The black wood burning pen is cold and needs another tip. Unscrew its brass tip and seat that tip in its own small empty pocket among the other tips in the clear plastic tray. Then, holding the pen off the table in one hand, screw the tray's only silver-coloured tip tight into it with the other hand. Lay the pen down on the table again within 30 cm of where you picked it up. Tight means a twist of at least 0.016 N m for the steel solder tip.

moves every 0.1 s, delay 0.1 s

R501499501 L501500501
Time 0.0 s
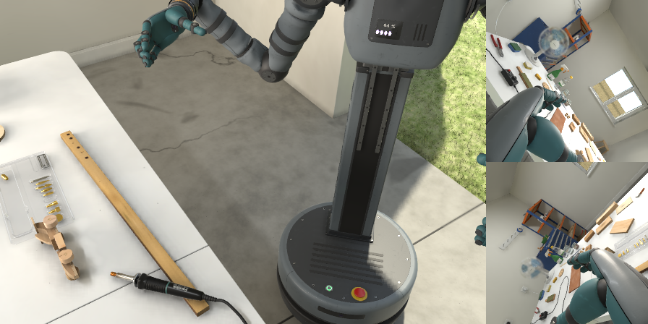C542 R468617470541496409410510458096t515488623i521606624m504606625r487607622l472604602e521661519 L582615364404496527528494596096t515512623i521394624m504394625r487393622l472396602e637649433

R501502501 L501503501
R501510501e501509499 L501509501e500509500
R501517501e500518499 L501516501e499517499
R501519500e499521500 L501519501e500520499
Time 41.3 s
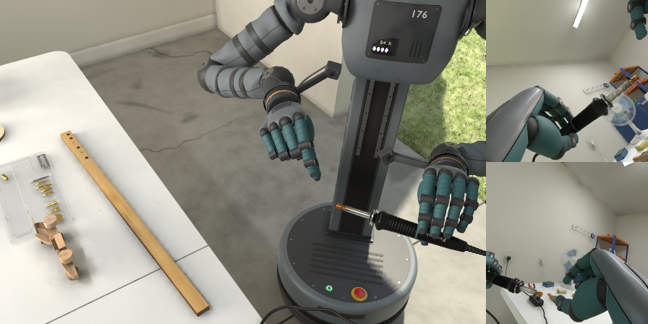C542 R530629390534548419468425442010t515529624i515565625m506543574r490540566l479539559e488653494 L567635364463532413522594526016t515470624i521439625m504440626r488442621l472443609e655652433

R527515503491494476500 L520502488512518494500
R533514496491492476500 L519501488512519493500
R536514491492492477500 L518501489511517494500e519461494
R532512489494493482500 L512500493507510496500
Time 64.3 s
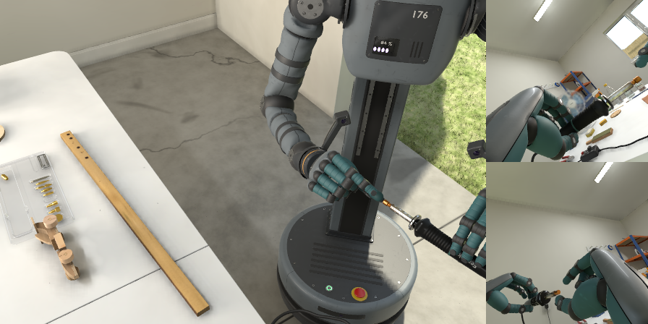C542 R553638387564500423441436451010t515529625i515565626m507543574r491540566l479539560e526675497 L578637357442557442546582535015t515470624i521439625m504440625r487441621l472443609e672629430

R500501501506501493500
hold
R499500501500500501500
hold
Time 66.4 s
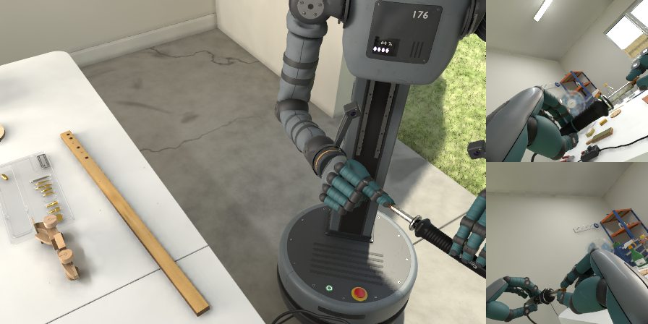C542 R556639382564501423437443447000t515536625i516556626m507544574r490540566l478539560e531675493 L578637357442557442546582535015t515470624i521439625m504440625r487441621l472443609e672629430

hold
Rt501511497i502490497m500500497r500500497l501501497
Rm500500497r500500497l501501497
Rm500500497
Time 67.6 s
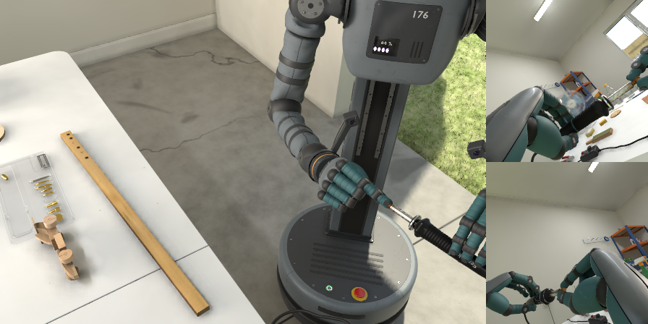C542 R556639382564501423452422459000t515537625i516555626m507544564r491541557l479541552e524674491 L578637357442557442546582535015t515470624i521439625m504440625r487441621l472443609e672629430

R500499501477499528500
R500499501475499530500e479489479
R499500502475500530500r500502499
R500500502475500530500
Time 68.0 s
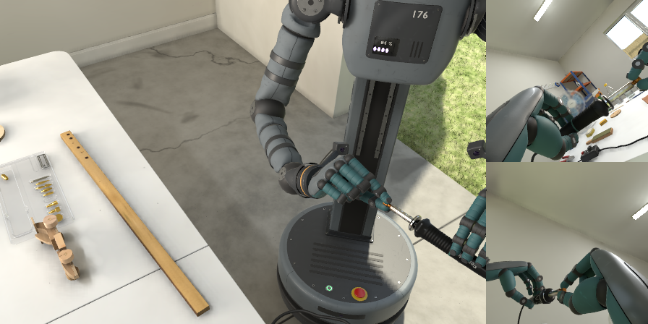C542 R556639382564501423487402488000t515537625i516555626m507545563r490542556l478542551e516671485 L578637357442557442546582535015t515470624i521439625m504440625r487441621l472443609e672629430

R500499501475499530500
R499499501475499530500
R500499502475499530500
R500499502475499530500
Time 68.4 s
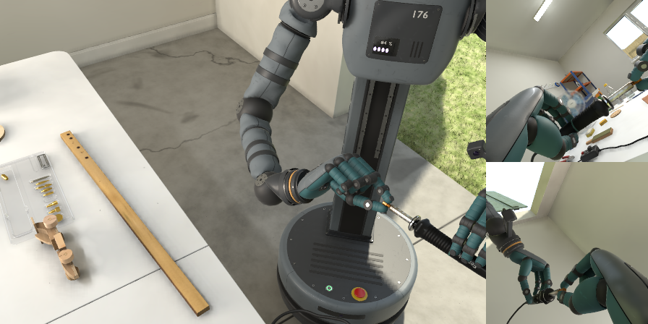C542 R556639382564501423538413530000t515537625i516555626m507545563r490543556l478542551e507663474 L578637357442557442546582535015t515470624i521439625m504440625r487441621l472443609e672629430

R500499501475500530500
R500499501475500530500
R500499501475499530500
R500499501475499530500
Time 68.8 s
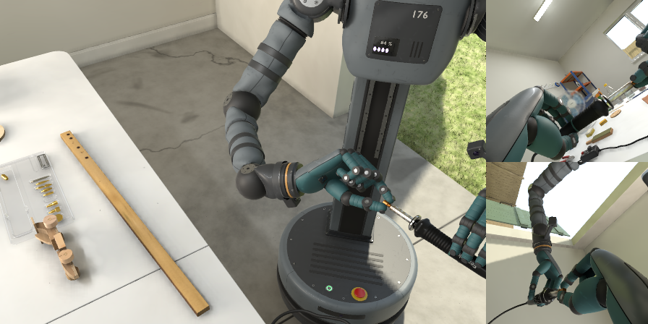C542 R556639382564500423569456557000t515537625i516555626m507545563r490543556l478542551e500655467 L578637357442557442546582535015t515470624i521439625m504440625r487441621l472443609e672629430

R500500502476500529500
R500499502476500529500
R500499501475500530500
R500499501475500530500
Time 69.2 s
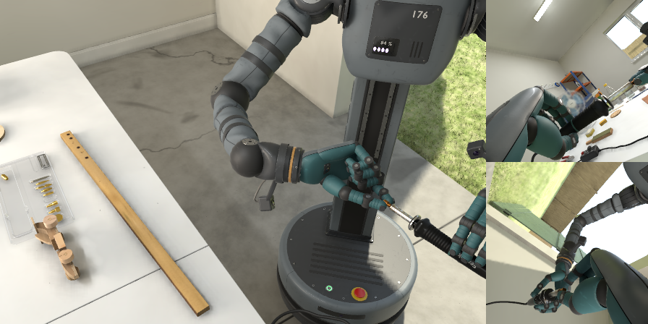C542 R556639382564500423577506564000t515537625i516555626m507545563r490543556l478542551e495649466 L578637357442557442546582535015t515470624i521439625m504440625r487441621l472443609e672629430

R500499501475500530500
R500499501475500530500
R500499501476500530500
R500500501476500530500
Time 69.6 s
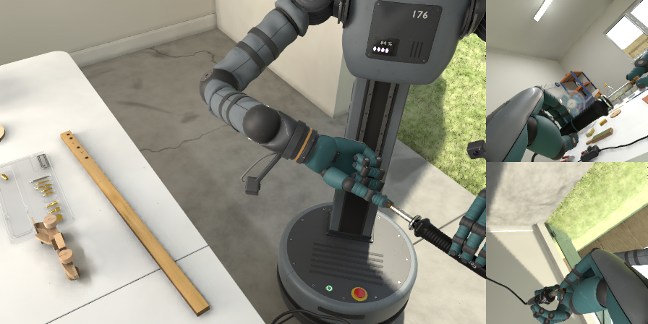C542 R556639382564501423556568547000t515537625i516555626m507545563r490543556l478542551e489640465 L578637357442557442546582535015t515470624i521439625m504440625r487441621l472443609e672629430

R500500501475499530500
R500500501475499530500e496493500
R500499501475500530500
R500499501475500530500
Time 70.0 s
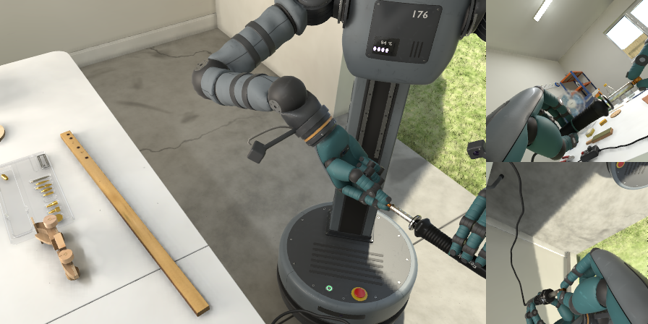C542 R556639382564501424522596519000t515537625i516555626m507545563r490543556l478542551e486636465 L578637357442557442546582535015t515470624i521439625m504440625r487441621l472443609e672629430

R500499501475500530500
R499500501475500530500
R499500501475500529500
R500499501478500526500 Lt501481494i499512496m500505498r501502499
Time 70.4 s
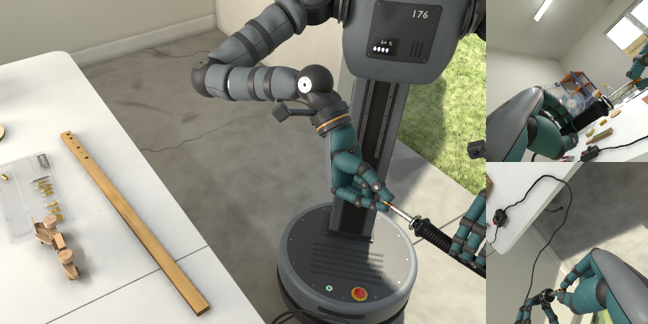C542 R556639382564501424477595481000t515537625i516555626m507545563r490543556l478542551e486635465 L578637357442557442546582535015t515470624i521439625m504440625r487441621l472443609e672629430

R500499501482501521500
R500499500486501516500
R499499501491500511500
R499499501495500505500
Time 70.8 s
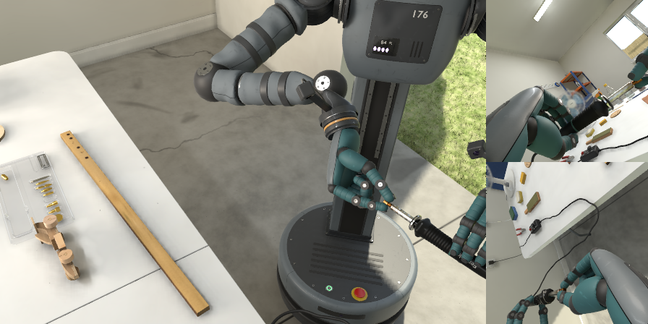C542 R556638382564501423450576459000t515537625i516555626m507545563r490543556l478542551e487638465 L578637357442557442546582535016t515470624i520440625m504440625r488441621l472443609e672629430

hold
R500500501 Lr500501500
R500500501500500500500
Rt502508498i501493498
Rt500503499i500497499
Rt500499500i500501500
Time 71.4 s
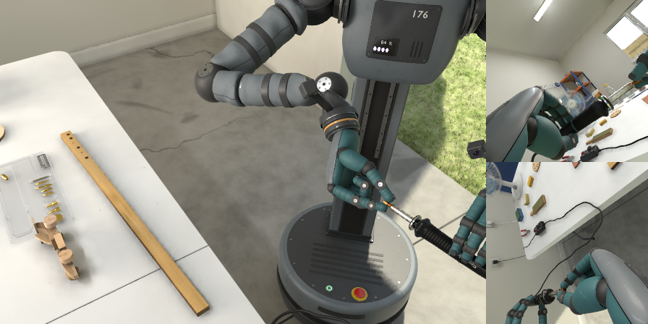C542 R556639382564500423448574457000t515536625i516556626m507545563r490543556l478542551e487638465 L578637357442557442546582535016t515470624i520440625m504440625r488441621l472443609e672629430

Ri500501500
Rt500498500i500502500
Rt500498500i500502500
Rt500495499i499506499m500500502r500499501l500499501
Rt500494499i499508499r500499502
Rt500495500m500499507r500498506l500498505
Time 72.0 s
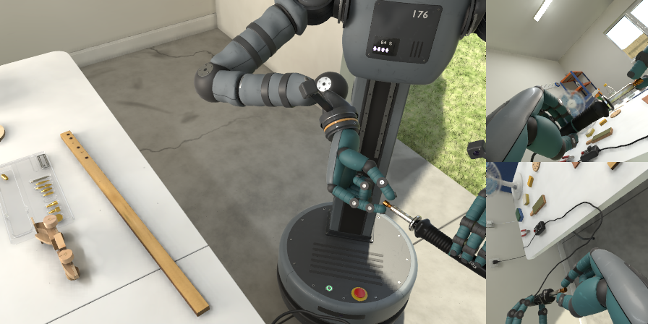C542 R556639382564500423448574457007t515532624i515562625m507545564r490542557l478541552e487638465 L578637357442557442546582535016t514470624i520440625m504440625r488441621l472443609e672629430

Ri499503500m500499504r500499504
R499499502m500499507r500499507
R497499505i500499500m499500505r500499505l501499503
R494500509m499500505
